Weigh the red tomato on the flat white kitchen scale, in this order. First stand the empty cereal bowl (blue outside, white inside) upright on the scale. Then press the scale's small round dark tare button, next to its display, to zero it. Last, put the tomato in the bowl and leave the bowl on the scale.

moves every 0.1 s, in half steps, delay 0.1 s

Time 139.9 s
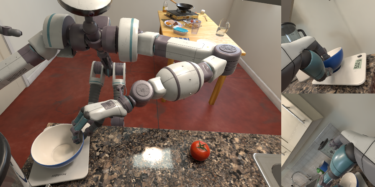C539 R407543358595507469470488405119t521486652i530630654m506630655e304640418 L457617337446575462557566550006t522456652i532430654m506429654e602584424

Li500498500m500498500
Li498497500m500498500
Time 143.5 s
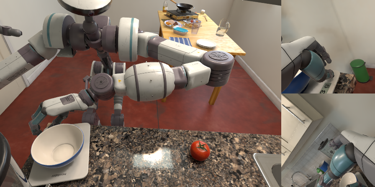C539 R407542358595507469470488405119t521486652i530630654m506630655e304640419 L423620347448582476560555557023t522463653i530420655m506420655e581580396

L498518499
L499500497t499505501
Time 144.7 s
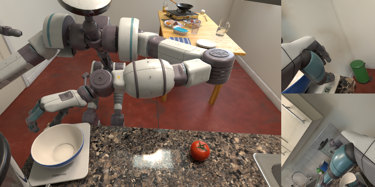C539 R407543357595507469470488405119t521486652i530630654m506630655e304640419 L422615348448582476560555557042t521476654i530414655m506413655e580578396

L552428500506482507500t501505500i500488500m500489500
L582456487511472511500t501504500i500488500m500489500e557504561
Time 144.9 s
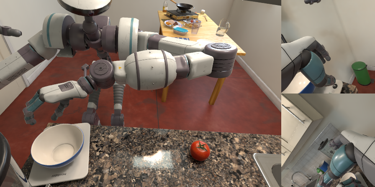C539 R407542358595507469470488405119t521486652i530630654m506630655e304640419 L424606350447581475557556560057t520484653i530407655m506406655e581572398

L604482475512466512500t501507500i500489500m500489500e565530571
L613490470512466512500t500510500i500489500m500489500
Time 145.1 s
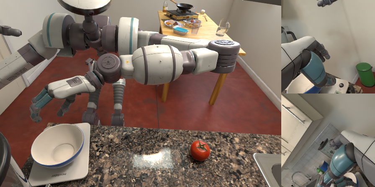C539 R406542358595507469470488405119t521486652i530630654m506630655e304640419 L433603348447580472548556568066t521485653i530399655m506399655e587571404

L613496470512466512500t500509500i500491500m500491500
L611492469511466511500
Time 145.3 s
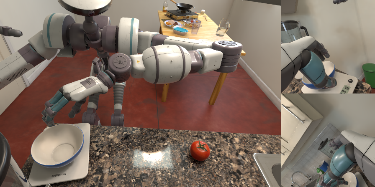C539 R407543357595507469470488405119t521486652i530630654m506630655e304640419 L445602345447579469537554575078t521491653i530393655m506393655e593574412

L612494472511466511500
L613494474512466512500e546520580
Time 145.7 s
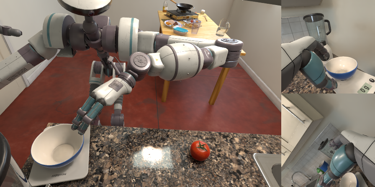C539 R407542358595507469470488405119t521486652i530630654m506630655e304640419 L468600339447577463513550586086t521495653i530389655m506389655e604578428

L613500485511466511500
L614502488511466511500
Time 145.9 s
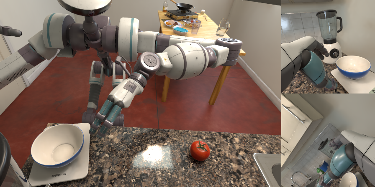C539 R407542358595507469470488405119t521486652i530630654m506630655e304640419 L479600337448576461501547589086t521495653i530389655m506389655e608580437

L615504490512466512500
L616506493512466512500
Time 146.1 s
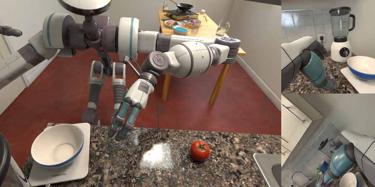C539 R407542358595507469470488405119t521486652i530630654m506630655e304640419 L491601336450575457489543590086t521495653i530389655m506389655e611582445

L614508497513466510500
L616510499513466510500
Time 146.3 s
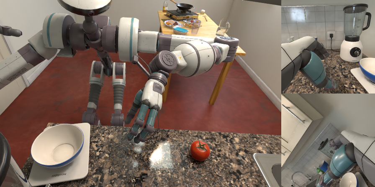C539 R407542358595507469470488405119t521486652i530630654m506630655e304640419 L503601335452575455476538589086t521495653i530389655m506389655e613584453

L615510501512466512500
L616512504511466511500
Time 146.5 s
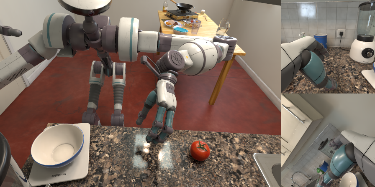C539 R407542358595507469470488405119t521486652i530630654m506630655e304640419 L515602335454575453465533588086t521495653i530389655m506389655e615586460

L615512505511466509500
L613514509513466510500
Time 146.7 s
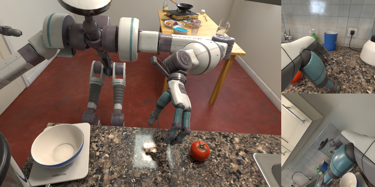C539 R407542358595507469470488405119t521486652i530630654m506630655e304640419 L527603336456575450453528584086t521495653i530389655m506389655e616588467

L613514509512466512500
L613514511512466512500e503514549
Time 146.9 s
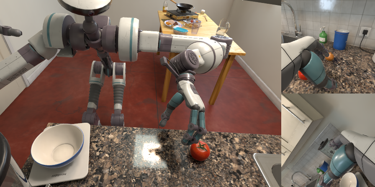C539 R407542358595507469470488405119t521486652i530630654m506630655e304640419 L538605337459576449443522579086t521495653i530389655m506389655e617590473

L607514509511468509500e502510540
L596512510511470509500e503504534
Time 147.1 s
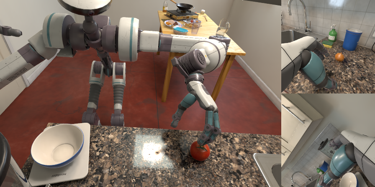C539 R407542358595507469470488405119t521486652i530630654m506630655e304640419 L550606338462576447433516572086t521495653i530389655m506389655e617592479

L576510506508476506500
L555506504507484505500
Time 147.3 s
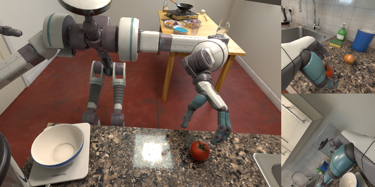C539 R407543358595507469470488405119t521486652i530630654m506630655e304640419 L559607339464576446426511566086t521495653i530389655m506389655e617593483

L530504502504490502500
L513502501
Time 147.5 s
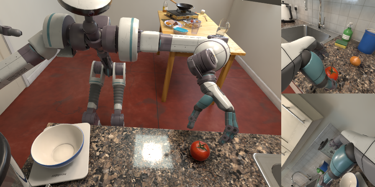C539 R407542358595507469470488405119t521486652i530630654m506630655e304640419 L564608339465577446422509563086t521495653i530389655m506389655e617593484

L500500500
hold
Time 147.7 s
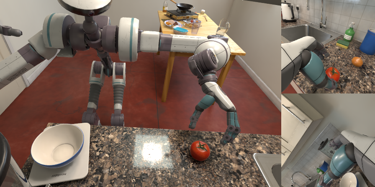C539 R407542358595507469470488405119t521486652i530630654m506630655e304640419 L565608339466577446422509562086t521495653i530389655m506389655e617594485

hold
hold
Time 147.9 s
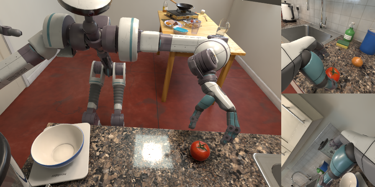C539 R407542358595507469470488405119t521486652i530630654m506630655e304640419 L565608339466577446422509562086t521495653i530389655m506389655e617594485

L497518492
L494534484500502500500t500498500i499501500m500502500
L490548478t500499500i499500500m499500500
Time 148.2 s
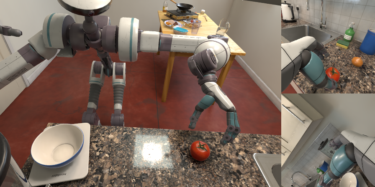C539 R407542358595507469470488405119t521486652i530630654m506630655e304640419 L565609339467577446422509562086t521495653i530389655m506389655e617594484

L492548479t500496500i500502500m500501500
L491548481t500499500i500501500m500501500
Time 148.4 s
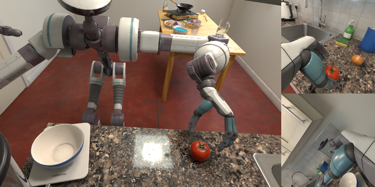C539 R407542358595507469470488405119t521486652i530630654m506630655e304640419 L564614336466577446422509562085t521494653i530389655m506390655e617593483

L492542483t500501500i501500500m501500500
L491538485t500497500i500502500m500502500
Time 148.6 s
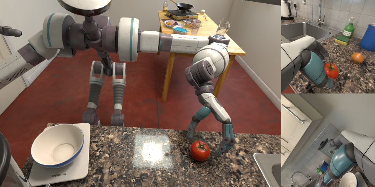C539 R407542358595507469470488405119t521486652i530630654m506630655e304640419 L563619334466577446422509562082t521493653i530390655m506390655e617593481

L492532488t500499500i500501500
L496518494t500499500m500501500
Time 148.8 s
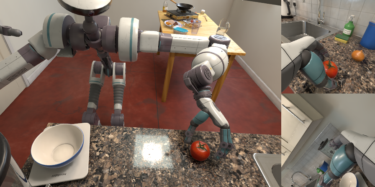C539 R407542358595507469470488405119t521486652i530630654m506630655e304640419 L562623333466577446422509562083t521493653i530390655m506390655e617593479

L499506497t500496500i500503500m500502500
Lt500501500i500501500m500501500
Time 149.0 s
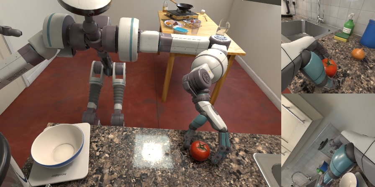C539 R407543358595507469470488405119t521486652i530630654m506630655e304640419 L561625332466577446422509562080t521492653i530391655m506391655e617593478

Lt500496500i500502500m500502500
Lt500499500i500501500
Lt500496500i500505500m500505500
Lt500494500i500508500m500508500
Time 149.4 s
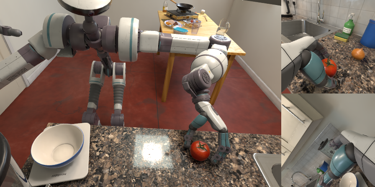C539 R407542358595507469470488405119t521486652i530630654m506630655e304640419 L561625332466577446422509562076t521489653i530393655m506393655e617593478

Lt500491500i500510500m500510500
Lt500489500i500511500m500511500
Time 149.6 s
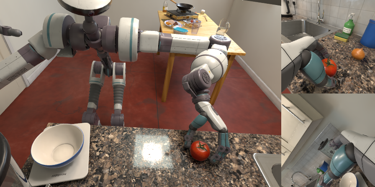C539 R407542358595507469470488405119t521486652i530630654m506630655e304640419 L561625332466577446422509562070t521487653i530397655m506397655e617593478

Lt500502500i500511500m500511500
Lt500501500i500501500m500500499
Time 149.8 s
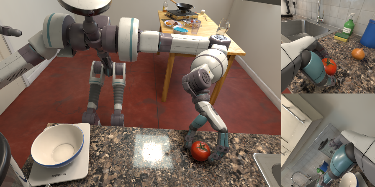C539 R407542358595507469470488405119t521486652i530630654m506630655e304640419 L561625332466577446422509562059t522483654i530403655m506403655e617593478

Lt500496499i500500499m500499499
Lt500489499i500500499m500498499
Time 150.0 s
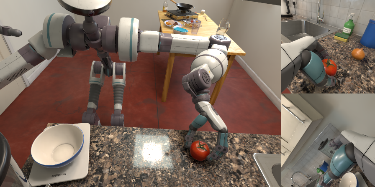C539 R407542358595507469470488405119t521486652i530630654m506630655e304640419 L561625332466577446422509562059t521486654i530407655m506406655e617593478

Lt500488499i500503500m500502500
Li500506500m500505500
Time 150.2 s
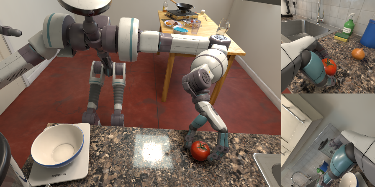C539 R407542358595507469470488405119t521486652i530630654m506630655e304640419 L561625332466577446422509562059t521483653i530404654m506403654e617593478

Lt501491499m500506499
Li500507499m500506499
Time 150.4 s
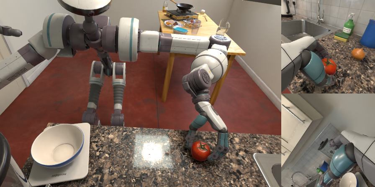C539 R407542358595507469470488405119t521486652i530630654m506630655e304640419 L561625332466577446422509562057t521481653i530404655m506403655e617593478

Lt501491499
hold
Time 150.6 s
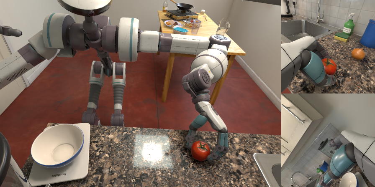C539 R407542358595507469470488405119t521486652i530630654m506630655e304640419 L561625332466577446422509562055t522481653i530406655m506405654e617593478

L500486500
L497460501
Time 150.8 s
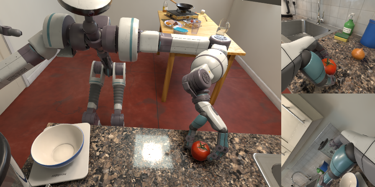C539 R407542358595507469470488405119t521486652i530630654m506630655e304640419 L561625332466577446422509562055t522481653i530406654m506405654e617593478

L483432499500502500500
L457418499500506500500
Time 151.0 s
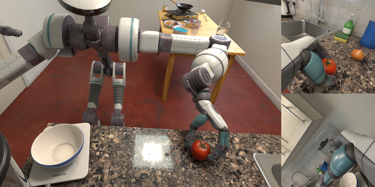C539 R407543358595507469470488405119t521486652i530630654m506630655e304640419 L561622332466577446422509562055t522481653i530406654m506405654e617593478

L426426495498510499500
L403450493499514497500
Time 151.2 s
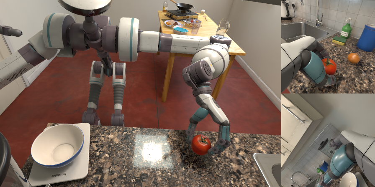C539 R407542358595507469470488405119t521486652i530630654m506630655e304640419 L558614332465577447423509563055t522481653i530406654m506405654e617592475

L388470494499516497500
L383480494501516498500
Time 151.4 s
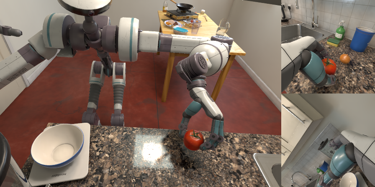C539 R407542358595507469470488405119t521486652i530630654m506630655e304640419 L548608331463577448426510567055t522481653i530406654m506405654e616589470

L383482494501516498500e486474416
L381482493499516497500e482474414
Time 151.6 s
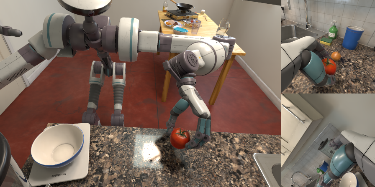C539 R407543358595507469470488405119t521486652i530630654m506630655e304640419 L537606331461577450430511571055t522481653i530406654m506405654e615586462

L381484493499516497500e477472412
L381480493499516497500e473468410
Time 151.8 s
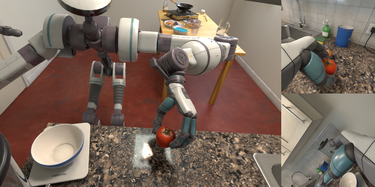C539 R407543358595507469470489405119t521486652i530630654m506630655e304640418 L525605330459578452434511574055t522481653i530406654m506405654e613584454

L382482496501516498500e466470407
L382482496501516498500e461468407
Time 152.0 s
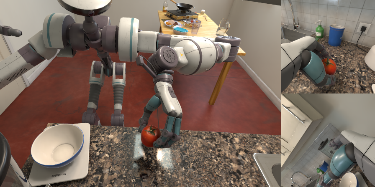C539 R407542358595507469470488405119t521486652i530630654m506630655e304640419 L513603329458578454438512578055t522481653i530406654m506405654e611580444

L383482494499516497500e455468407
L384482492498516499500e450466409
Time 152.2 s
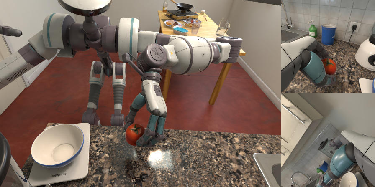C539 R407543358595507469470488405119t521486652i530630654m506630655e304640418 L500601329456579457443512581055t522481653i530406654m506405654e607577435

L383482494498516499500e444464411
L383480494499516497500e440464411
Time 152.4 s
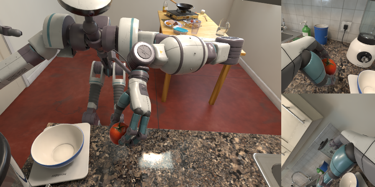C539 R407543358595507469470489405119t521486652i530630654m506630655e304640418 L489599328454579459447513584055t522481653i530406654m506405654e602574425

L380484495499516497500e435470412
L381486493499516497500e428472413
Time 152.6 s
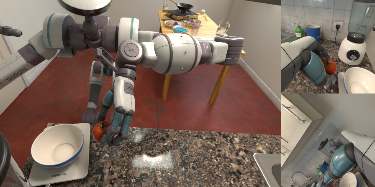C539 R407543358595507469470488405119t521486652i530630654m506630655e304640418 L477597328453579461452514587055t522481653i530406654m506405654e596570416

L386494493502516496500e423468420
L392502493503512493500e418466422
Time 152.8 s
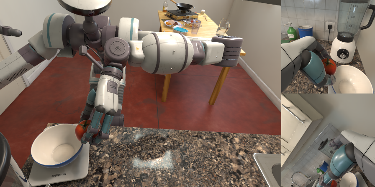C539 R407543358595507469470488405119t521486652i530630654m506630655e304640419 L465596327452580463457515589055t522481653i530406654m506405654e589567407

L409512494504508491500e425476431
L430514496505504489500e433482443
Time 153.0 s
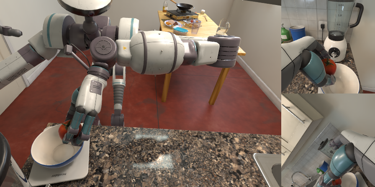C539 R407543358595507469470489405119t521486652i530630654m506630655e304640418 L454596327452581467461515591055t522481653i530406654m506405654e581564400

L461514499504502491500
L485506500
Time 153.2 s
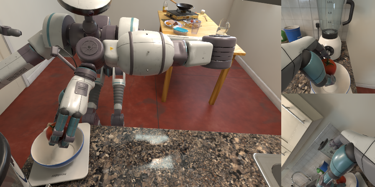C539 R407542358595507469470488405119t521486652i530630654m506630655e304640419 L446598326455584469464514592055t522481653i530406654m506405654e574562393

hold
hold
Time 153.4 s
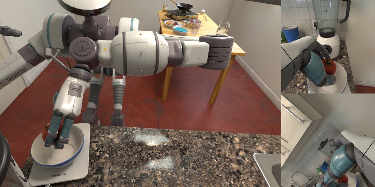C539 R407543357595507469470489405119t521486652i530630654m506630655e304640419 L444599326457585470464515592055t522481653i530406654m506405654e571561392

hold
L494520498505502493500
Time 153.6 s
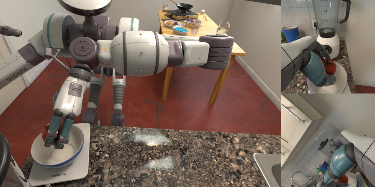C539 R407542358595507469470488405119t521486652i530630654m506630655e304640419 L444599326456585470464515592055t522481653i530406654m506405654e571561392

L491540496508504486500
L489554495510504482500
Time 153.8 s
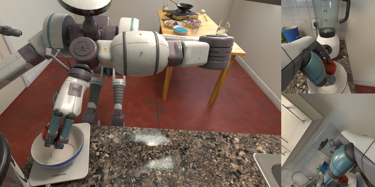C539 R407542358595507469470488405119t521486652i530630654m506630655e304640419 L444600326457585471465514592055t522481653i530406654m506405654e570561391

L492550494509504484500
L493546497505502489500e482514481
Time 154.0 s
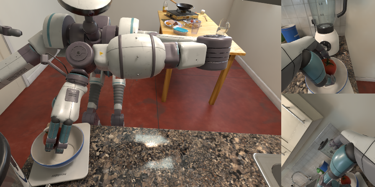C539 R407543358595507469470488405119t521486652i530630654m506630655e304640418 L443606326462589474467513593055t522481653i530406654m506405654e568560389

L494540498
L496538498501500498500
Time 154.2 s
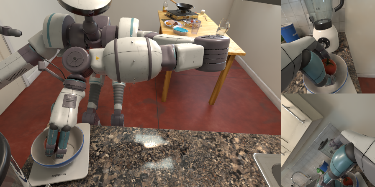C539 R407542358595507469470488405119t521486652i530630654m506630655e304640418 L442610325466591477468512594055t522481653i530406654m506405654e566561387

L498532499
L498518499
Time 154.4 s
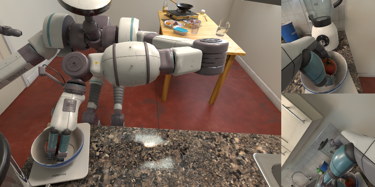C539 R407542358595507469470488405119t521486652i530630654m506630655e304640419 L442614325466591477469512594055t522481653i530406654m506405654e565563386

hold
L500500500
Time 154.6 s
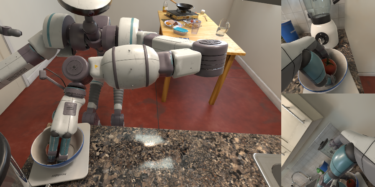C539 R407543358595507469470488405119t521486652i530630654m506630655e304640419 L441617325467591477469512594055t522481653i530406654m506405654e565564386

hold
hold
